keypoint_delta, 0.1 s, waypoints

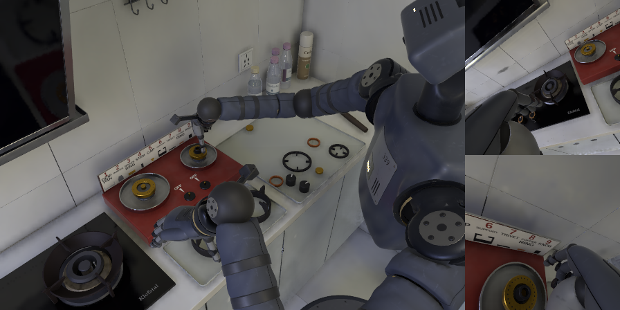R -140 882 1049, -2 100 0, -32 -1 95, 63, tips 15 -7 124, 15 99 125, 6 43 74, -10 40 66, -21 39 59. L -101 661 462, 0 100 0, 88 0 -48, 96, tips 15 12 123, 21 -106 124, 4 -106 125, -13 -107 122, -28 -104 102. Base. Camera 1026, -2 67 74, 100 3 0

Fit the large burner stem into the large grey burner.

R560469560473499529506500468t500525500i500478500m500500501r500500500l499500500 L500500501501499500500499499 B500500500
